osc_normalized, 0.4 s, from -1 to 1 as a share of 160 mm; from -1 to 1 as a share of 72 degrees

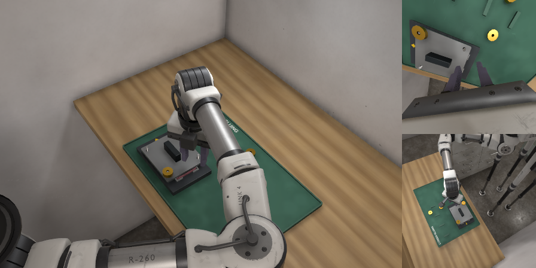R 643 219 79, -1 0 -100, 72 -70 0, 35. Base. Camera 399 -345 819, 29 62 -73, 91 -41 1

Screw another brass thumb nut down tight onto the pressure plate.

[0.250, -0.042, -0.003, 0.001, 0.001, 0.549, 0.36, 0.000, 0.000, 0.000]
